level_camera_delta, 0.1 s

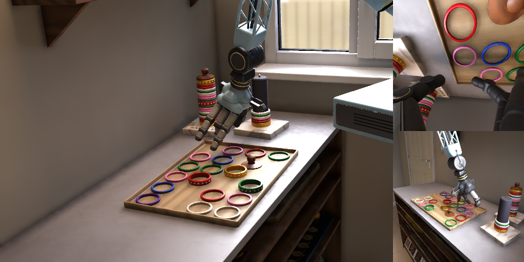R 63 588 1690, -21 92 34, -64 13 -75, 57, tips 0 -41 165, 30 125 157, 0 39 167, -30 124 157. Camera 671, -3 33 94, 100 8 0

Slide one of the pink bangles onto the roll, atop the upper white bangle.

R473505468494484492501t500500500i500500500m500500500r500500500
